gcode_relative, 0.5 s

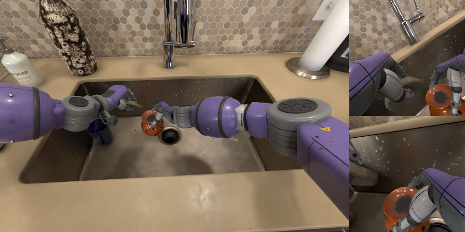R 623 98 100, 2 66 -75, 100 -3 0, 71, tips 15 1 126, 20 82 125, 4 91 125, -12 94 122. L 600 164 206, 39 -22 -89, -87 22 -44, 6, tips 16 -36 125, 22 -58 126, 4 -57 126, -13 -51 122. Base. Head 0 48. Camera 177 0 613, 67 0 -74, 0 -100 0

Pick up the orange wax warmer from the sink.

T1 G91 G1 X-2.9 Y6.5 Z-18.9 A-0.1 B0.0 C2.6 S55.9
T2 G91 G1 X0.0 Y0.0 Z0.0 A0.0 B0.0 C0.0 S0.0
